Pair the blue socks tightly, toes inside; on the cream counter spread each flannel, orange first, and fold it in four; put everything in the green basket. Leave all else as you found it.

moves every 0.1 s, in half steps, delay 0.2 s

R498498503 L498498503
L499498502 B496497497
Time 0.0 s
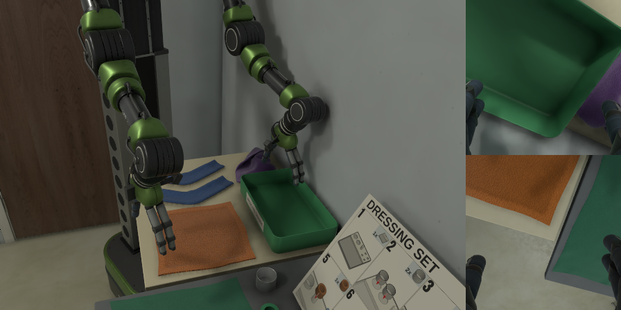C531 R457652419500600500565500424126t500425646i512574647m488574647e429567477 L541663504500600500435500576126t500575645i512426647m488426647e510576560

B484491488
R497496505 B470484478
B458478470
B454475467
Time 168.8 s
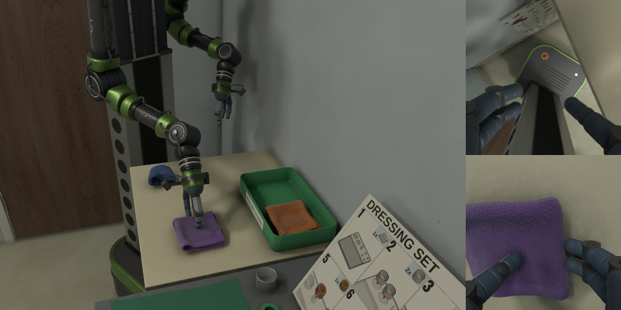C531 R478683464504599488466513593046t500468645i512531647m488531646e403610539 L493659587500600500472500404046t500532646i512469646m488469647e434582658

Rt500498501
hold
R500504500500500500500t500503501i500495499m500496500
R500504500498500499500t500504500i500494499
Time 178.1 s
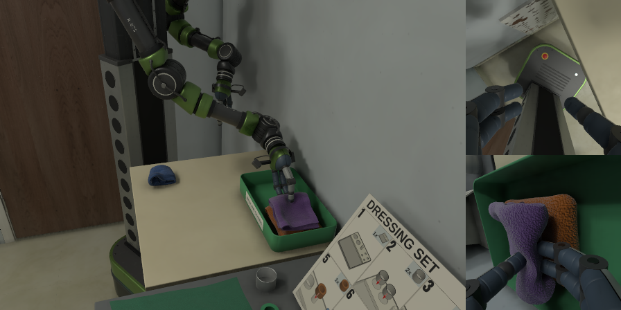C531 R544673480520577439477564573012t500474645i512502646m488503646e452602530 L493659587500600500472500404046t500532646i512469646m488469647e434582658

Rt500489500i500526500m500525500
R500494500t500492500i500520499m500519499
Rt500497501i500510500m500509500
R498494499
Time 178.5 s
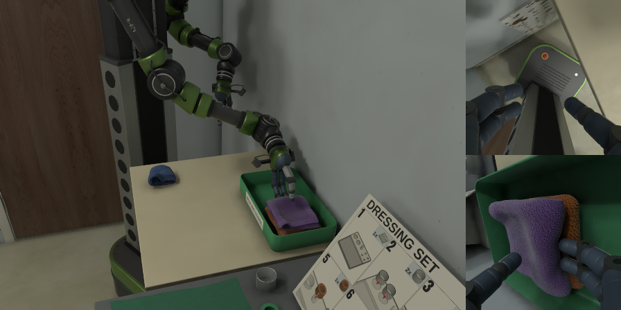C531 R544672480520577439477564573049t500464645i512530647m488531647e452602530 L493659587500600500472500404046t500532646i512469646m488469647e434582658

hold
R497496501
R497496501
hold
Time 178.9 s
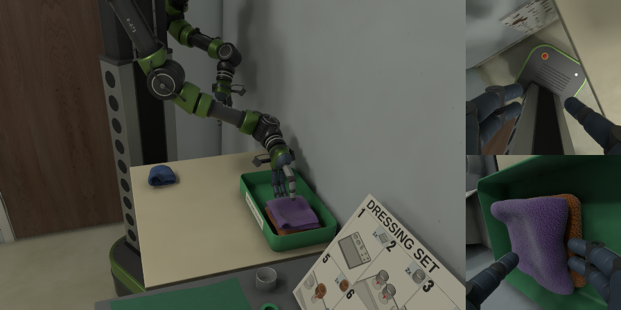C531 R544671480520577439477564573054t500464646i512535647m488535647e452602530 L493659587500600500472500404046t500532646i512469646m488469647e434582658

R498494503
R497494508
R489494527502500501500
R484492545506500502500
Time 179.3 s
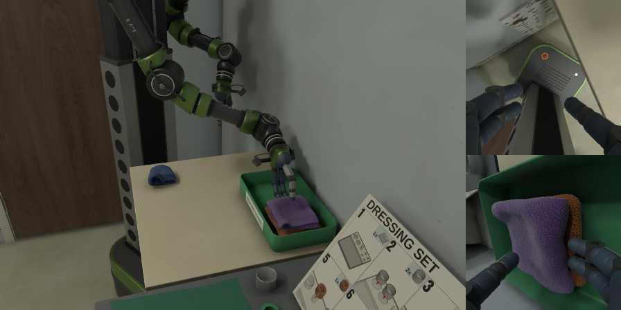C531 R544671480520577439477564573054t500464646i512535647m488535647e451602530 L493659587500600500472500404046t500532646i512469646m488469647e434582658

R479482556509500504500
R481464552512500503500
R484438545520500506500
R487416533524500507500
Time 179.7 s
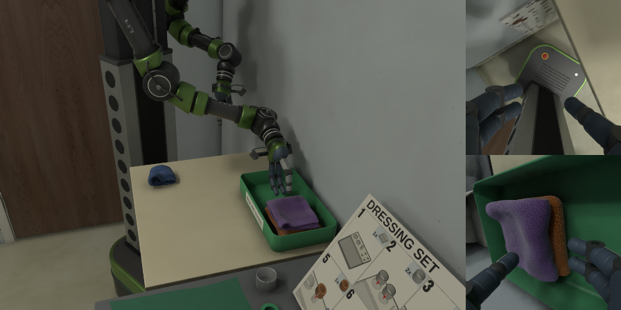C531 R541668489518580442475560576054t500464646i512535647m488535647e446604532 L493659587500600500472500404046t500532646i512469646m488469647e434582658

R494430520520500506500
R494462508
hold
hold
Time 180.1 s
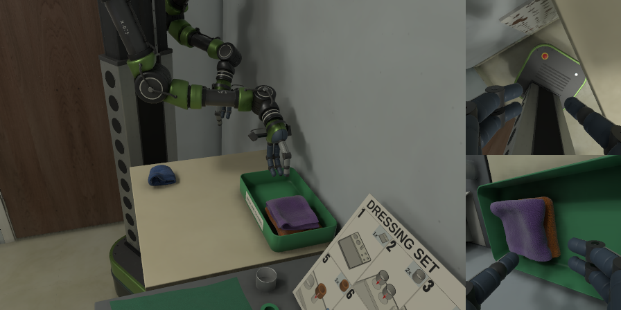C531 R540657493515586452474550582054t500464646i512535647m488535647e441606532 L493659587500600500472500404046t500532646i512469646m488469647e434582658

hold
R478502504520518477500t500492500i500508500m500508500
R456504508539538454500t500483500i500516500m500516500
R436506512552552438500t500478500i500522500m500522500
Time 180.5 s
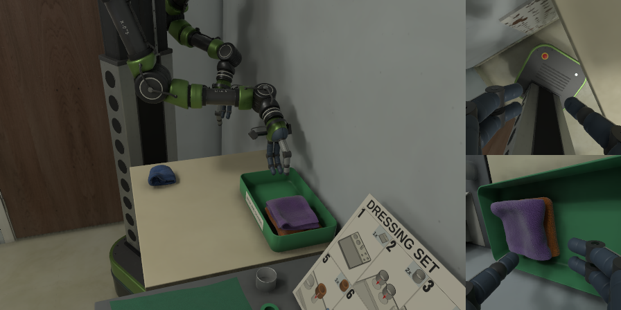C531 R539657494516587454476549584056t500463646i512536647m488536647e440606532 L493659587500600500472500404046t500532646i512469646m488469647e434582658

R432506514554558435500
R429506515556560436500
R428506516556562439500
R427504518558566443500
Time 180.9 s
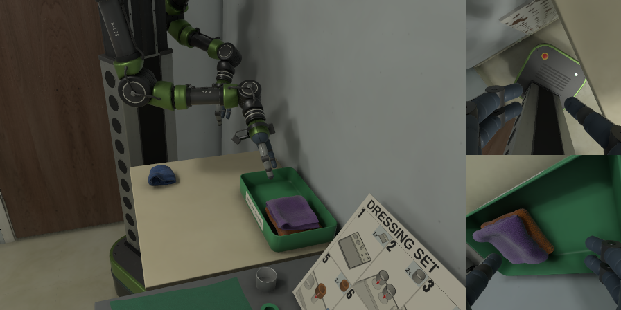C531 R529658496538588473520520596097t500442646i512557647m488557647e425610531 L493659587500600500472500404046t500532646i512469646m488469647e434582658

R426504520558568447500
R426504520558570450500
R423504520556572453500
R423504520558574457500
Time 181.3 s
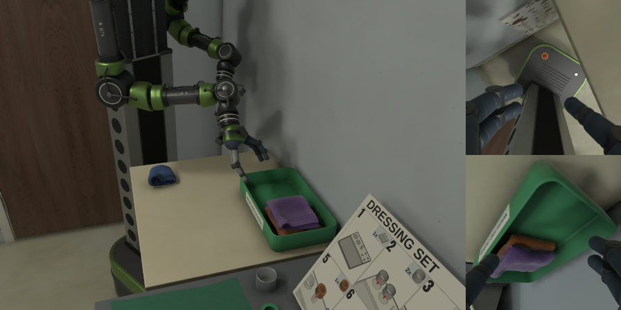C531 R517659500559579483556475579099t500441646i512558647m488558647e408610532 L493659587500600500472500404046t500532646i512469646m488469647e434582658

R423502520558576462500
R423504520557578466500
R423502520557580469500
R423504520557582473500
